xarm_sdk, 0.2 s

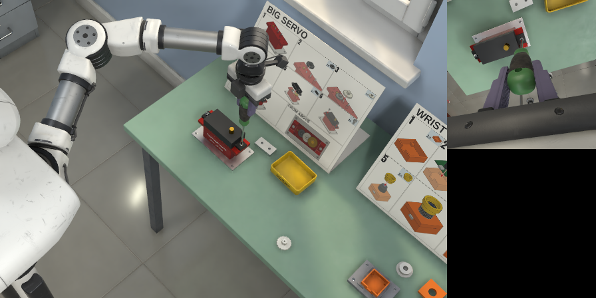R 786 -120 250, 1 0 -100, -17 -99 0, 31. Camera 7 -647 1494, 43 33 -84, 66 -75 5
arm.set_servo_cartesian([786.4, -119.8, 250.5, 179.9, -0.8, -9.9])
arm.set_gripper_position(241)

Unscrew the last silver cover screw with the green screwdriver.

arm.set_servo_cartesian([785.9, -119.6, 249.4, 179.9, -0.8, 20.2])
arm.set_gripper_position(167)
